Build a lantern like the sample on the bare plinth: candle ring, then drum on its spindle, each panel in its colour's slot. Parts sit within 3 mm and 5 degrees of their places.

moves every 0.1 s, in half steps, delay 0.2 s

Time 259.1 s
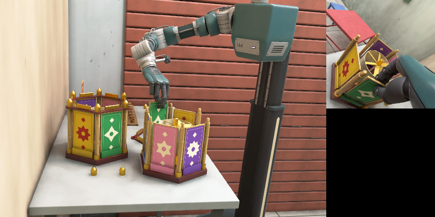C516 R504582537505599484556484419000t515539624i524552626m506554625r490543556l478542551e494531644

R503512497501500503500
R503508497504500500500
R504506495505500498500t503515495i497490496
R504504491507500499500
R505504489509500499500
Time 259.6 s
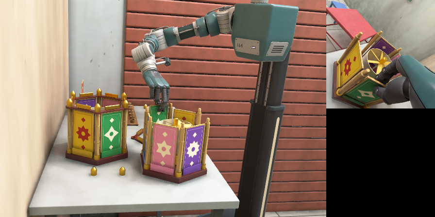C516 R504584537505599487556486418000t515539624i524552626m506554625r490543556l478542551e494532642

R505504489508500501500
R504508491506500502500
R506508492504500502500
R503510493504500502500
R502510494
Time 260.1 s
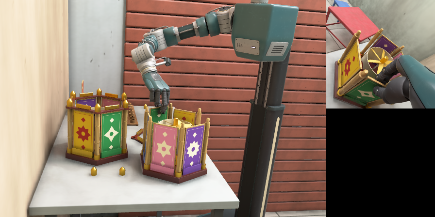C516 R505586535505600492556491418000t515539625i524552626m506554625r490543556l478542551e494532637

R502512496
hold
R503502499
hold
hold
